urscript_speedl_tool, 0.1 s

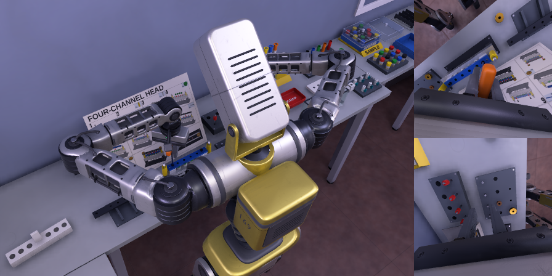R 183 1043 1051, 0 100 0, 56 0 -83, 26. L -88 1024 803, 0 100 0, -97 0 23, 15. Base. Camera 1216, 2 76 65, 100 -3 0

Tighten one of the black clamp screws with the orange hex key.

speedl(in_tool([0.000, 0.000, 0.000, 0.00, 0.00, 0.00]), a=5) # right
rq_move(194) # right
speedl(in_tool([-0.007, 0.011, 0.000, 0.00, -0.01, 2.22]), a=5) # left
rq_move(255) # left
set_base([0.000, 0.000, 0.00])
